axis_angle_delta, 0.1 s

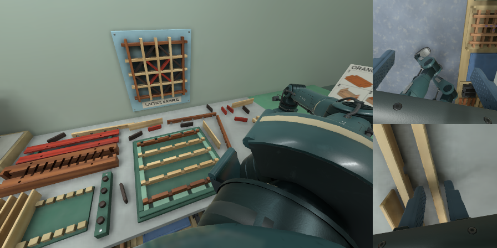R 85 -792 26, 0 0 -100, -49 -87 0, 28. L 309 387 147, 0 0 -100, 72 -69 0, 110. Base. Head -50 38. Camera 85 -66 491, 51 -60 -62, -77 -64 0

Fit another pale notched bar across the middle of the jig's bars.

right position: -0.1 0.1 -0.6; rotation: -0.31 -0.89 0.33 0.1; gripper: 0.0
left position: 0.0 0.0 0.0
base: 0.0 0.0 0.0
